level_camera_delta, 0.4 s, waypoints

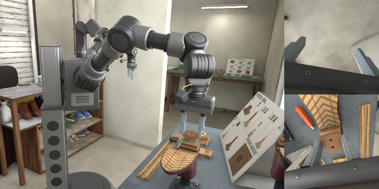R 168 271 609, 1 100 0, -89 0 45, 43. L -82 292 1718, 0 100 0, -29 0 96, 110. Base. Camera 1281, 1 25 97, 100 -4 0

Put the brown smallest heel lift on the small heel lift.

R501503501500499500488 L501501500 B500500501
